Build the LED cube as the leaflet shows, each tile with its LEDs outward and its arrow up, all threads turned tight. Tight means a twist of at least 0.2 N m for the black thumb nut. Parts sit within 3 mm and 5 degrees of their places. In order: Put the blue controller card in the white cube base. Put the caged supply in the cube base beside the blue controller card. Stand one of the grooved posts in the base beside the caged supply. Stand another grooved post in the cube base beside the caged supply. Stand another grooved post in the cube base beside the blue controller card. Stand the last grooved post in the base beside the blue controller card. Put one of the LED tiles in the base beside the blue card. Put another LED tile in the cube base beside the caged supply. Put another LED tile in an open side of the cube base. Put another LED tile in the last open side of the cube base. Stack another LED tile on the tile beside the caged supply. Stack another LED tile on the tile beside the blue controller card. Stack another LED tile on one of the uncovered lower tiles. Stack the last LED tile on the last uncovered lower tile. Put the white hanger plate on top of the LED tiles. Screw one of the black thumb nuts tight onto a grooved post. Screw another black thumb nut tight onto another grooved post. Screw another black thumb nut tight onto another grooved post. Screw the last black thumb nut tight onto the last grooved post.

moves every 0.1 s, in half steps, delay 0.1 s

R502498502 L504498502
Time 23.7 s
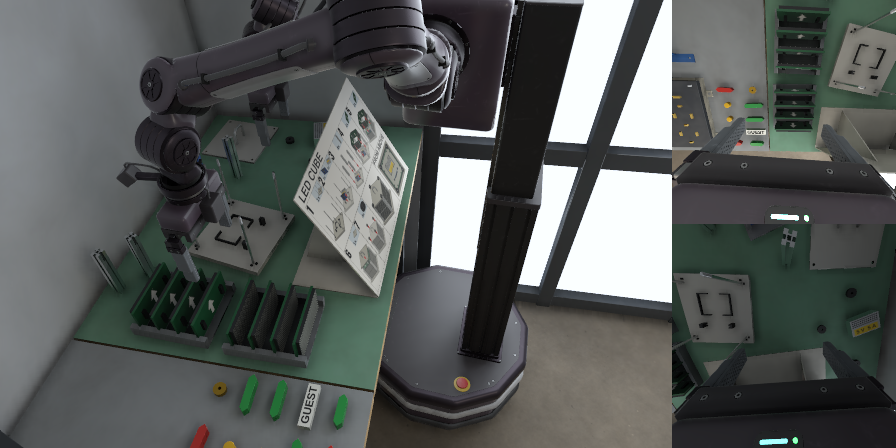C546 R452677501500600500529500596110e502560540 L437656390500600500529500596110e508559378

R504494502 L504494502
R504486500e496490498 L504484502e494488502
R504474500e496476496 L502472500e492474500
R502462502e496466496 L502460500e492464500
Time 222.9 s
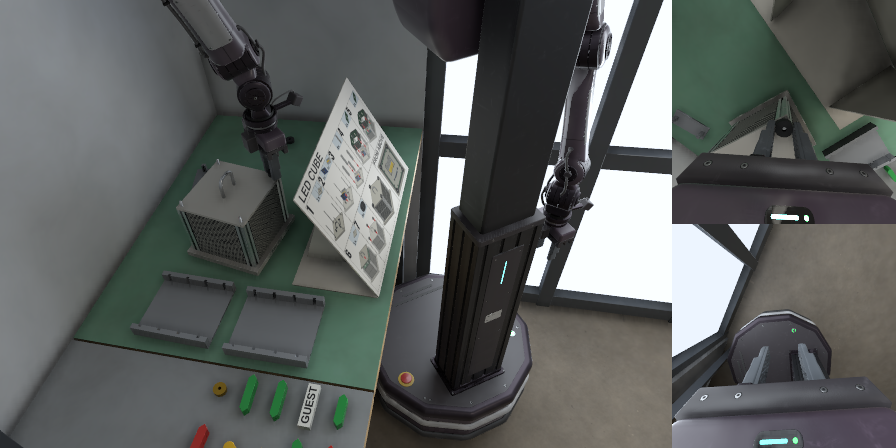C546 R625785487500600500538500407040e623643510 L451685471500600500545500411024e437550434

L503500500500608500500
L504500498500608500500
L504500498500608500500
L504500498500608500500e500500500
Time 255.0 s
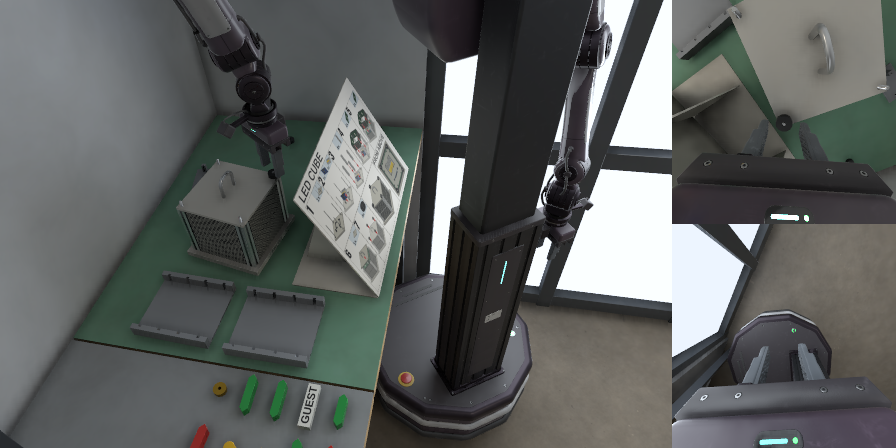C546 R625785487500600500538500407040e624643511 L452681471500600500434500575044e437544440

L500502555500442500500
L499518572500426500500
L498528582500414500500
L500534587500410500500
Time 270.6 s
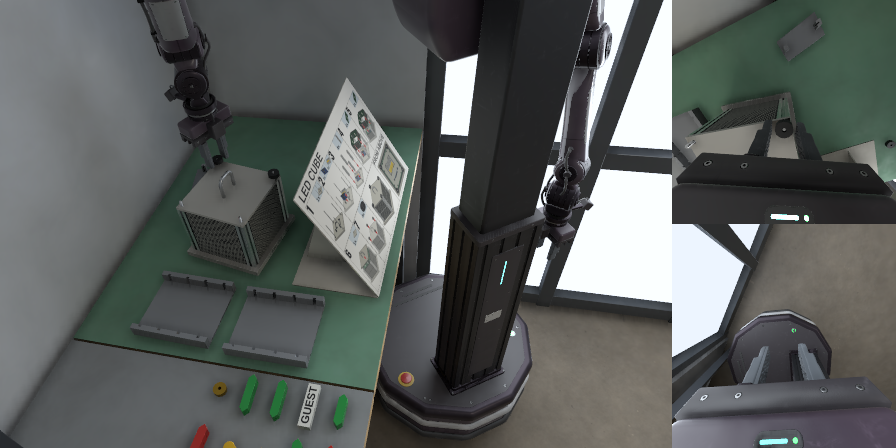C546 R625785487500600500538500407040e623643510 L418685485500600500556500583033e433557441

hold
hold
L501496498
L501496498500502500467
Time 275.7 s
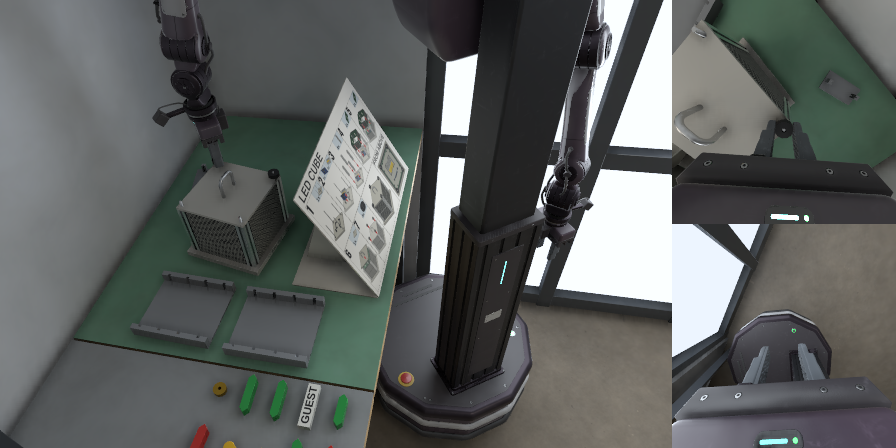C546 R625785487500600500538500407040e623643510 L418686485500600500460500592025e433542478

hold
L503498497500468500500
L503498497500422500500
L503500497500398500500
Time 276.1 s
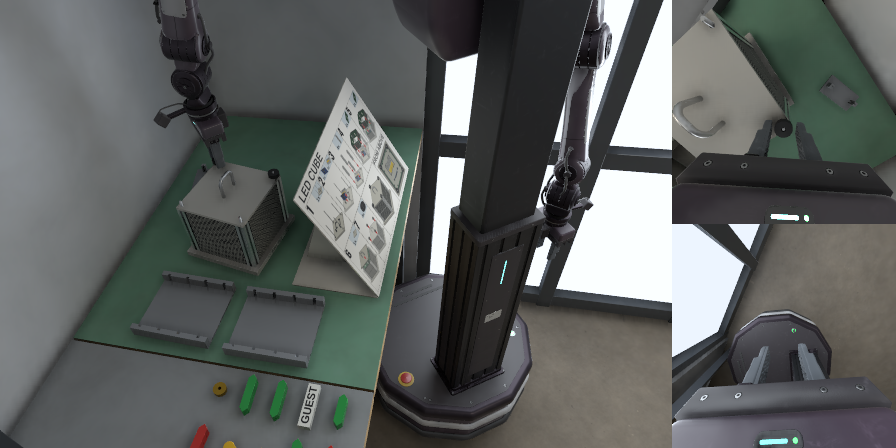C546 R625785487500600500538500407040e623643510 L418686485500600500444500583033e433542476

L503500497500392500500
L501498498500390500500e496510452
L501498498499390502500
L503498500499390502500
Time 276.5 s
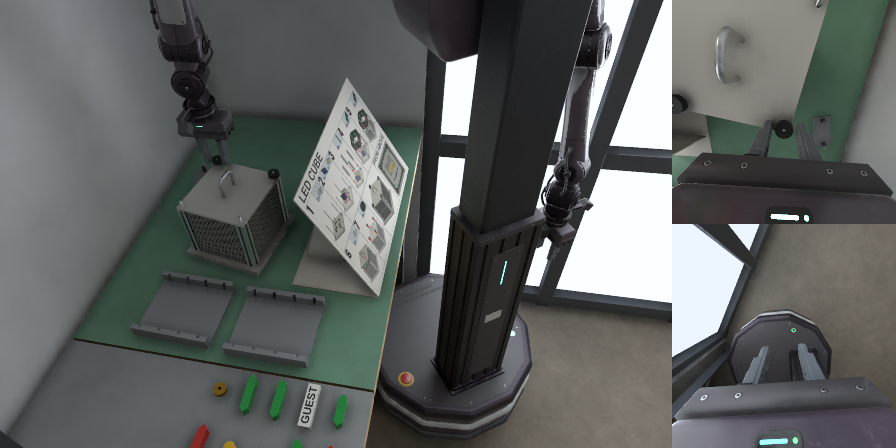C546 R624785487500600500538500407040e623643510 L417686485500600500401500514033e432544464

L503498500500390500500
L503498500500392500500
L501498498500392500500
L501498498500390500500e501514474
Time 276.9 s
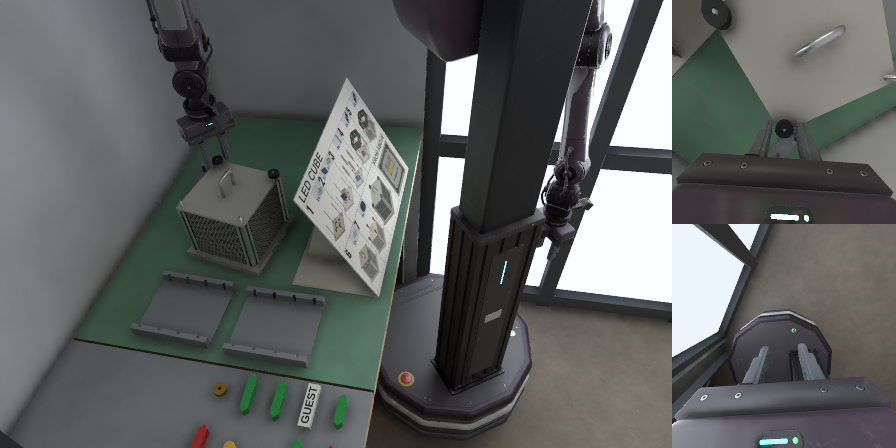C546 R625785487500600500538500407040e623643510 L418686485500600500423500436033e431548454

L504500498499390502500
L503498500499390502500
L504498498500390500500
L503498500500392500500
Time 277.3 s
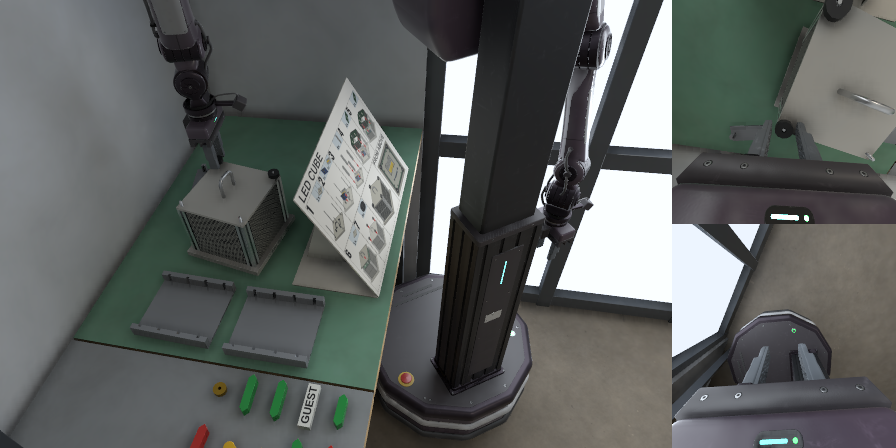C546 R625785487500600500538500407040e623643510 L417686485500600500498500400033e432552449

L501498498500392500500
L501498498500390500500
L504498498500390500500
L503498500500390500500
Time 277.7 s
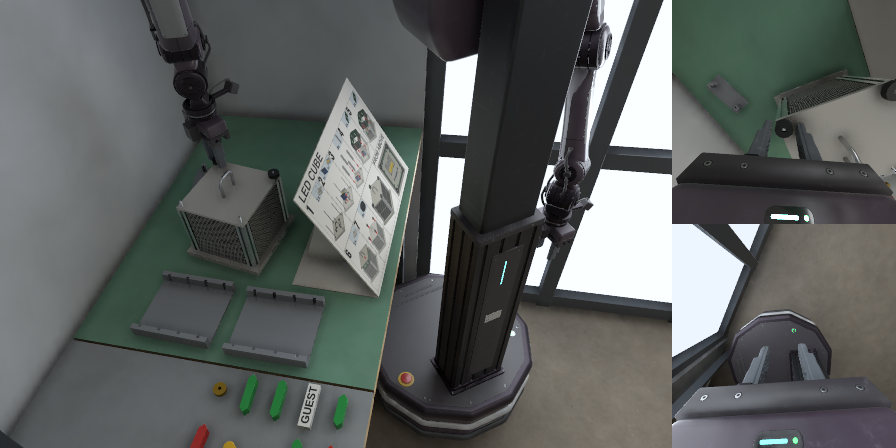C546 R625785487500600500538500407040e623643510 L417686485500600500573500432033e432554445

L503498500500392500500
L503498500500392500500
L503498500500390500500
L503498497500390500500
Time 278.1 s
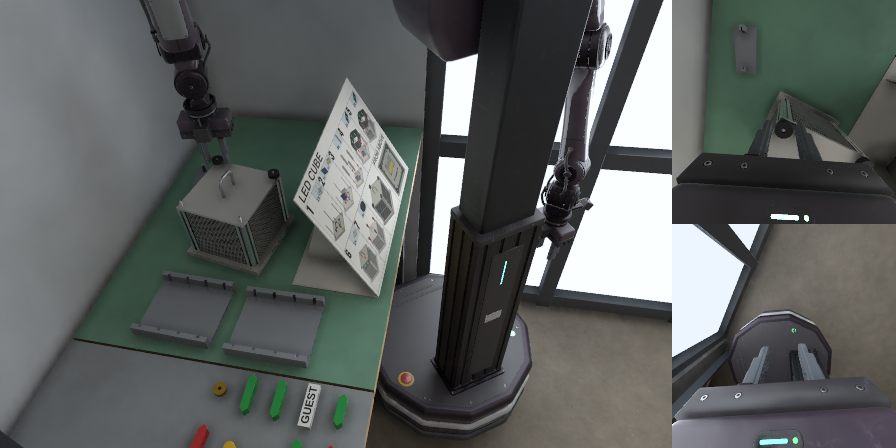C546 R625785487500600500538500407040e623643510 L418686485500600500600500509033e432556442

L503498497500390500500
L503498500500390500500
L503500500500392500500
L503500500500420500500
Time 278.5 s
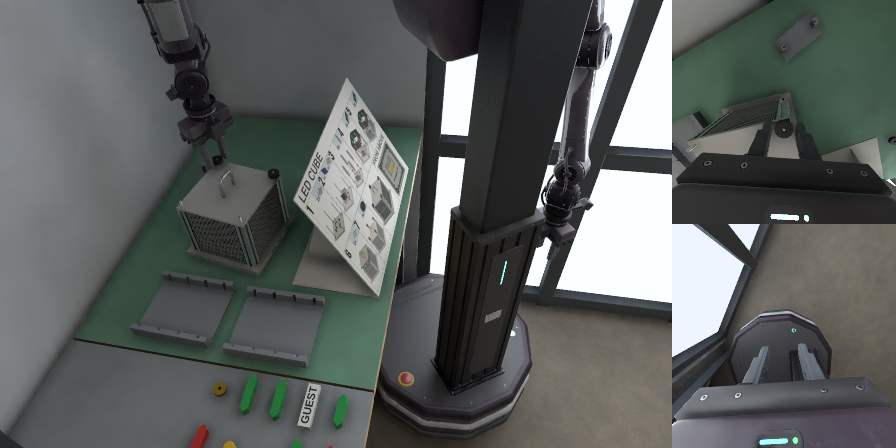C546 R625785487500600500538500407040e623643510 L418686485500600500559500580033e433557441

L503498500500464500500
hold
hold
L501498498500502500467
hold
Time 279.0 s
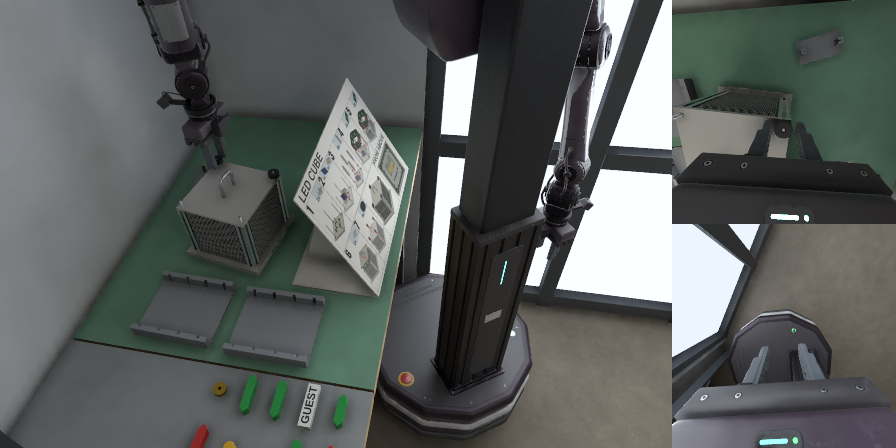C546 R625785487500600500538500407040e623643510 L418686485500600500537500593033e433558440

L504498498500500500500
hold
hold
hold
L504498498500510500500
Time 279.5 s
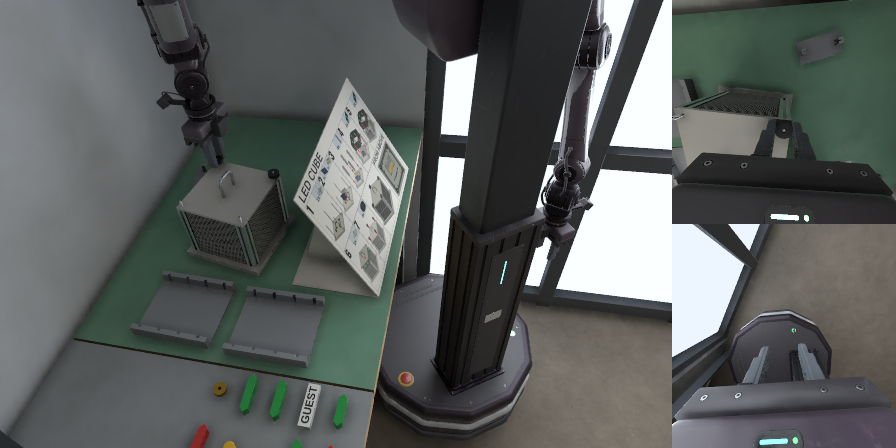C546 R624785487500600500538500407040e623643510 L417686485500600500537500593023e433558440

L504498498500552500500
L504498498500592500500
L504498498500606500500
L504498498500608500500e498488512
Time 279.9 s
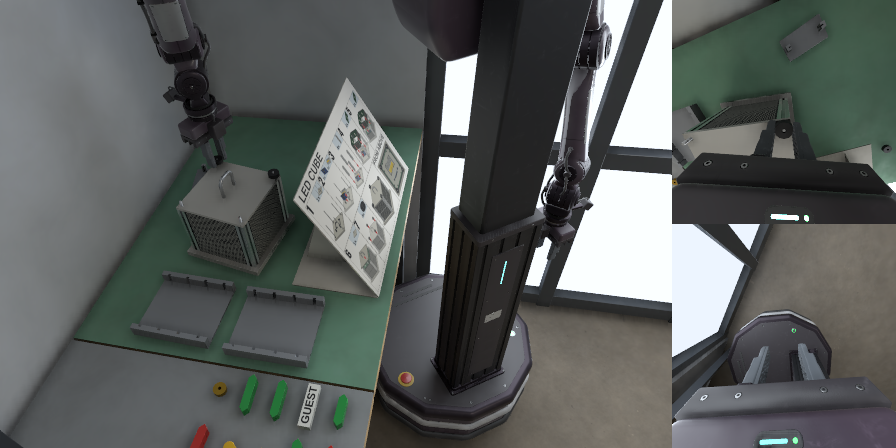C546 R625785487500600500538500407040e623643510 L417686485500600500568500573023e433558441

L504498498500610500500
L504498498500610500500
L504498498500610500500
L504498498500610500500
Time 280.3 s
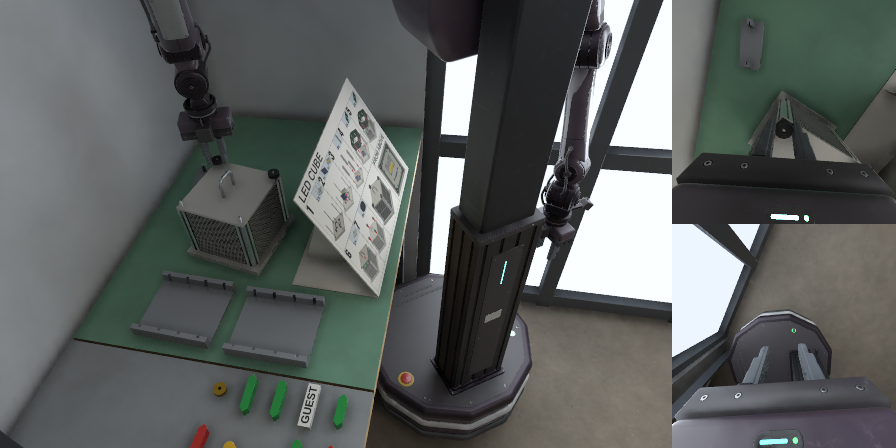C546 R625785487500600500538500407040e624643511 L418686485500600500600500498023e432556443

L503498497500610500500
L501498498500610500500
L501498498500610500500
L501498498500608500500
